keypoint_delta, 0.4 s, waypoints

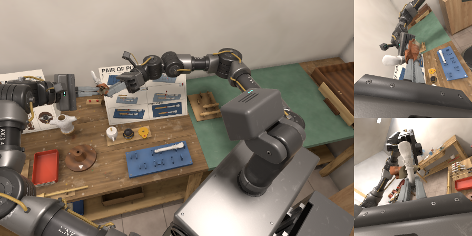R -208 622 572, -69 -5 -72, -63 53 56, 14. L -243 601 558, 78 41 48, 3 74 -67, 2. Base. Camera 1047, 4 80 60, 100 -5 0

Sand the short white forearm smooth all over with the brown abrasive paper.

R501500499491506508508492493 L500501501500495505500501499 B500500500
